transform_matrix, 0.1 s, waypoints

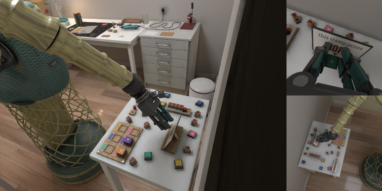R 852 -101 849, 60 -2 -80, -3 -100 0, 31. Base. Camera 991 -583 1427, -33 70 -64, 93 35 -10
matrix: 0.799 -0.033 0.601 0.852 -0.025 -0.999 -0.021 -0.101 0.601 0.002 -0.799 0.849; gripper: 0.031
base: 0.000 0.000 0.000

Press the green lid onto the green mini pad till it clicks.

matrix: 0.795 0.099 0.599 0.851 0.081 -0.995 0.058 -0.149 0.602 0.003 -0.799 0.847; gripper: 0.019
base: 0.000 0.000 -0.001
